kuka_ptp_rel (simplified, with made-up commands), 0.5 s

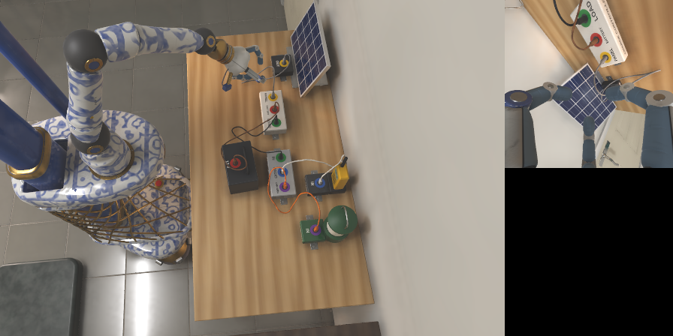R joints -19 16 8 109 140 -23 120, 591 197 1002, 63 7 -77, -39 89 -23, 52, tips 0 -34 135, 29 17 135, -29 17 135. Torso joints 475. Base. Camera 519 -564 2034, 2 38 -93, 100 -10 -2

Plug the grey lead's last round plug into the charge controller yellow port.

PTP_REL {A1 -1.10, A2 -0.22, A3 -0.71, A4 0.04, A5 -1.38, A6 -0.76, A7 1.09}
GRIP(51.5)
